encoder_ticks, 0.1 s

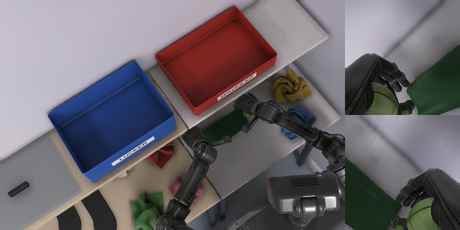R joints 20 27 -25 109 16 -74 25, 514 -182 57, 10 1 -99, 99 13 10, 23, tips 15 28 125, 21 65 126, 4 66 126, -12 67 122, -28 69 110. L joints 43 22 -62 101 14 -77 55, 518 38 56, 9 -1 -100, -99 14 -9, 23, tips 15 -28 124, 21 -66 125, 4 -66 125, -12 -66 122, -28 -68 110. Torso joints 428. Base. Camera -57 321 1932, 36 -13 -92, -55 -83 -10
2270,2351,1762,3288,2235,1210,2331,23,15,28,125,21,65,126,4,66,126,-12,67,122,-28,69,110,2539,2297,1346,3193,2204,1171,2677,23,15,-28,124,21,-66,125,4,-66,125,-12,-66,122,-28,-68,110,428,0,0,2048

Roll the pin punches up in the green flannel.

2271,2350,1761,3284,2235,1212,2330,23,15,27,125,21,65,126,4,66,126,-12,67,122,-28,68,110,2543,2297,1341,3189,2205,1175,2681,23,15,-28,124,22,-66,126,4,-66,125,-12,-67,122,-28,-68,110,428,0,0,2048
